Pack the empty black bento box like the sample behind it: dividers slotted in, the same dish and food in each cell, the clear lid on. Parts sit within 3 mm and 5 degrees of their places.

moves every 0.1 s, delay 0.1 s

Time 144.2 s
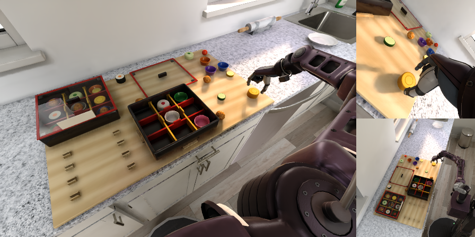C552 R582613383499600500436500576036t513506605i513573606m505536563r492534556l482532550e593552302

R499508499
R499504499
hold
hold
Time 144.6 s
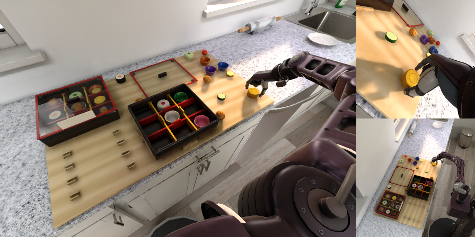C552 R583617383499600500436499576036t513506605i513573606m505536563r492534556l482532550e592553304

hold
hold
R499490499
R499481499
R498474499
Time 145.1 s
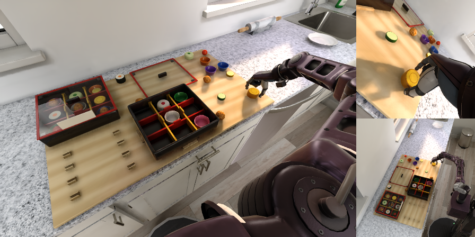C552 R583616383499600500436499577036t513506605i513573606m505536563r492534556l482532550e592552303

R498472499
R499473499
R499477499
R499483499
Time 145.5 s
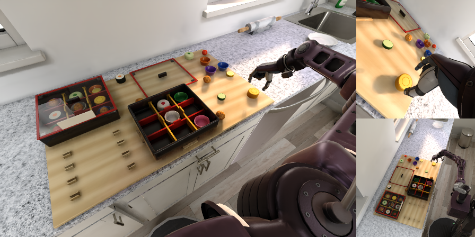C552 R583606383500600500436499577036t513506605i513573606m505536563r492534556l482532550e594552301

R499489499
hold
hold
hold
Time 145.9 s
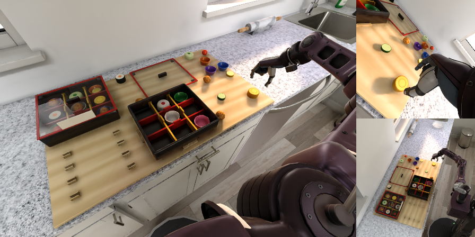C552 R583602383499600500436499577036t513506605i513573606m505536563r492534556l482532550e594551300

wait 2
R498507499
R498516499500499499500
R499525500
R499529500
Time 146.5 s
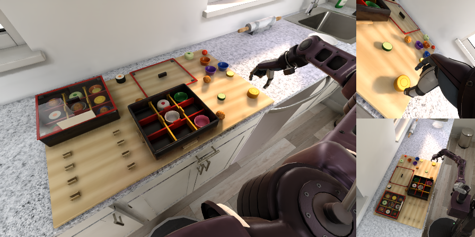C552 R582606382500600500435500576036t513506605i513573606m505536563r492534556l482532550e594551301

R499527499
R499521499
R499513499
R498508499
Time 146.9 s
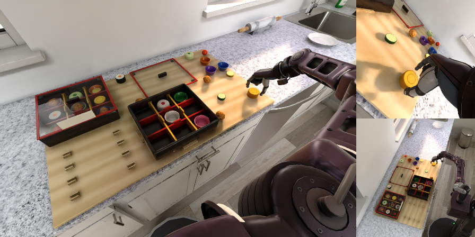C552 R583615383500600500435500576036t513506605i513573606m505536563r492534556l482532550e592552303

hold
hold
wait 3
R499491499
R499482499
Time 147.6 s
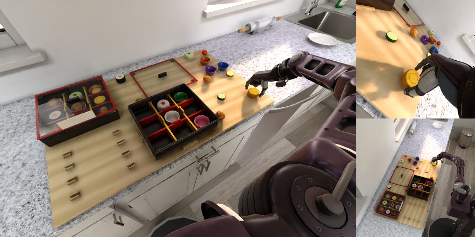C552 R582617383500600500435500576036t513506605i513573606m505536563r492534556l482532550e592553304

R499474499
R499473498
R499474499
R499478499499500500500
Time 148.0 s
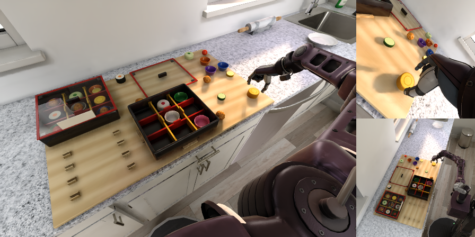C552 R583609383500600500435500576036t513506605i513573606m505536563r492534556l482532550e593552302

R498484499
R498489499
R498494499
hold
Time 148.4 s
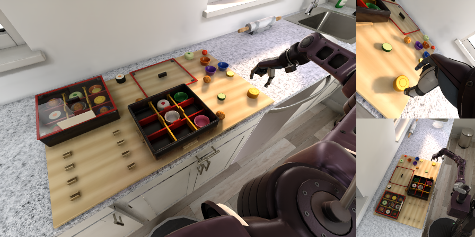C552 R583602382500600500435500576036t513506605i513573606m505536563r492534556l482532550e594551301

hold
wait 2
R499508500
R499517500
R499525500
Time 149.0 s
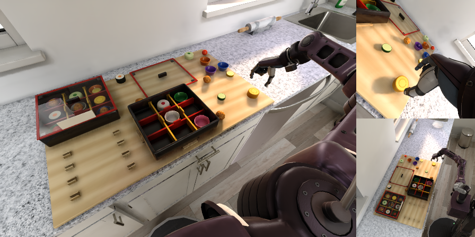C552 R582603383500600500435500576036t513506605i513573606m505536563r492534556l482532550e594551301

R499528499501500500500
R500525499
R500520499
R499513499
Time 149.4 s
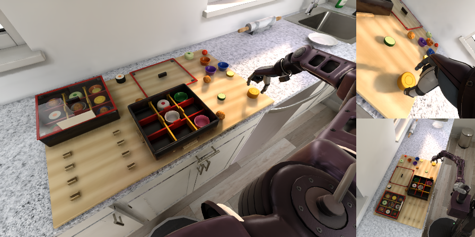C552 R583613383500600500435500576036t513506605i513573606m505536563r492534556l482532550e593552303

R498508499
R499504499
R499501499
hold
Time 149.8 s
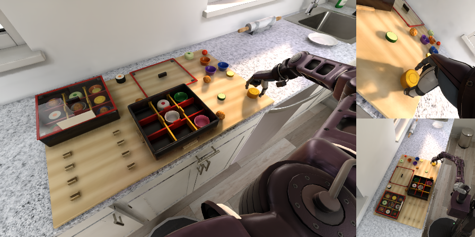C552 R583617383500600500435500576036t513506605i513573606m505536563r492534556l482532550e592553304

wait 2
R499491499
R499482499
R499474499
R498472499
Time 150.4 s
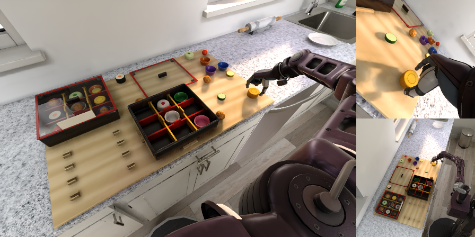C552 R583614383500600500435500576036t513506605i513573606m505536563r492534556l482532550e592552303

R498473499
R499477499
R499483499
R499489499
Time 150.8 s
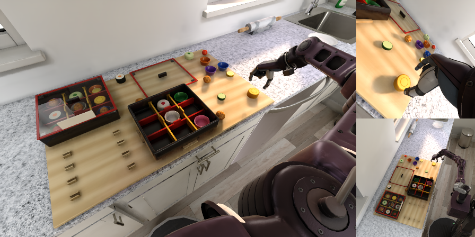C552 R583604383500600501435500576036t513506605i513573606m505536563r492534556l482532550e594551301

R499494499
hold
hold
hold
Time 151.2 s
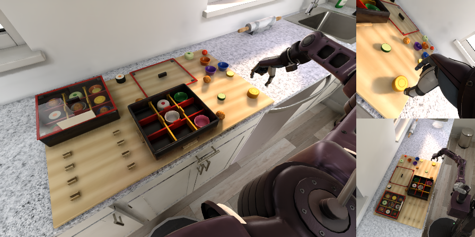C552 R583602383500600500435500576036t513506605i513573606m505536563r492534556l482532550e594551301

hold
R498508499
R498517499
R498526499499500500500
R498528499
R498526499
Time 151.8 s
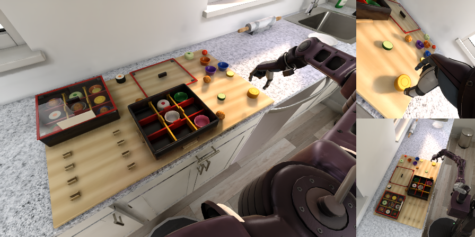C552 R582607383500600500435500576036t513506605i513573606m505536563r492534556l482532550e593551302

R499521499
R499514499
R499508499
R499503499
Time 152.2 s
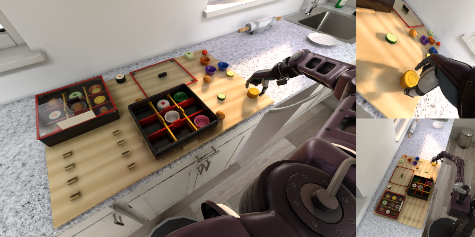C552 R582616383500600499435500576036t513506605i513573606m505536563r492534556l482532550e592553304

hold
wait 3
Rt500504500i500496500
hold
Ri500496500
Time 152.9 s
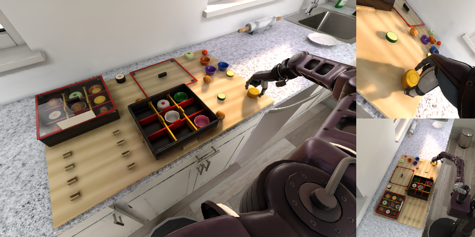C552 R582617383500600500435500576033t513508605i513571606m505536563r492534556l482532550e591553304

Rt500503500i500496500
Rt500503500i500495500
Rt500504500i500495500
Rt500502500i500498500m500500499r500500499
Rt500504499i500497499m500500498r500500498l501501499
Rt500505499i500495499m500500497r500500497l501501498
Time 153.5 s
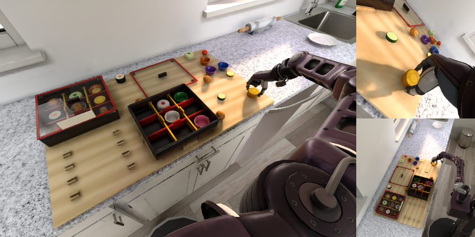C552 R582617383500600500435500576028t513510605i513566606m505536562r492534555l482533550e591553304

R499498499m500500497
R499493499t500505500m500500497r500500498l500500498
R499486499r500501498
R499479499
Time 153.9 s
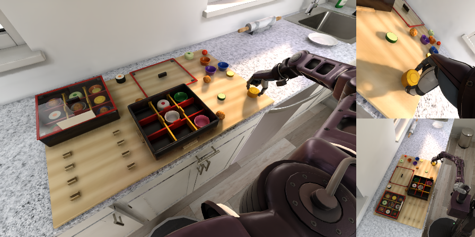C552 R582616383500600500435500576027t513511604i512566605m505537559r492534553l482533547e592553304

R499475498
R498471499500498500500
R497469498500495499500
R487471494500492500500
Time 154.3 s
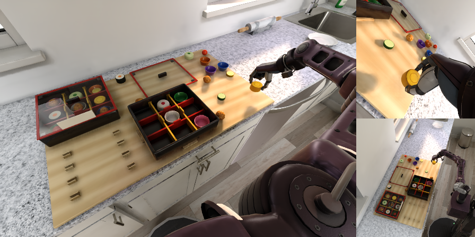C552 R582606383500600500434500575026t513512605i512565605m505537558r492534551l482533547e593551302

R471478487500489500500
R456487480500488500500
R448492476500489500500t499505500i501495500m500500499r500500499
R445495475500491500500
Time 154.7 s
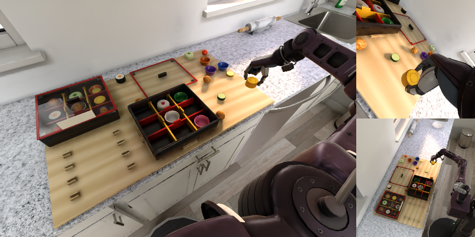C552 R571599377501600500424500565026t513512605i512565605m505537558r492534551l482533547e595551299

R444496474500492500500
R443497475500493500500
R443498474500494501500
R443499475500494501500
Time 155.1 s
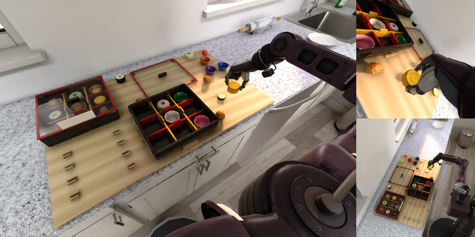C552 R550597368501600500418501557025t512513605i513565605m505537557r492534551l482533547e597550296

R443499474499495501500
R443499475499494500500
R443499475500493500500t501504499
R443500475500492500500
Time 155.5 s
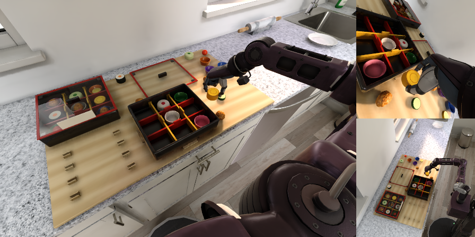C551 R528597359501600500414501551025t512513605i513564605m505537557r492534551l482533547e595550300

R444499475500492501500e483499523
R444499474500492501500
R443500474500492500500
R443500474500491500500
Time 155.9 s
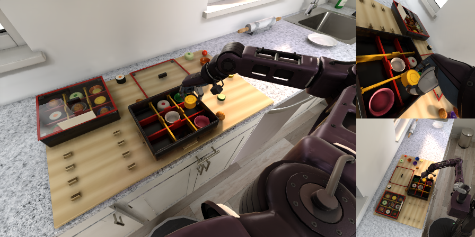C552 R507598349500600500409500541025t513513604i513564605m505536557r492534551l482533547e588551308

R444500475500491500500
R445500475500492500500
R448501476500492500500
R456505480500493501500
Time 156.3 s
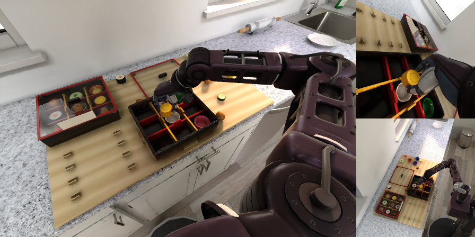C552 R486598340501600500405501531024t513513604i513564605m505536557r492534551l482533547e575552320

R470511486500494501500
R484513492500496501500
R494511496500497500500
R499507498
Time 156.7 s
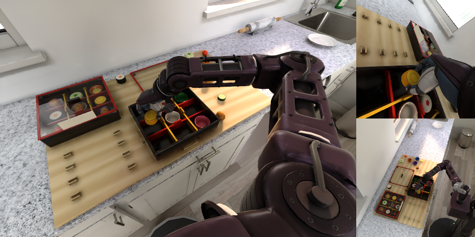C552 R476602335500600500403500524024t513513604i513564605m505537557r492534551l482533547e565555326

Rt501505500i500495499
Re500479502
hold
hold
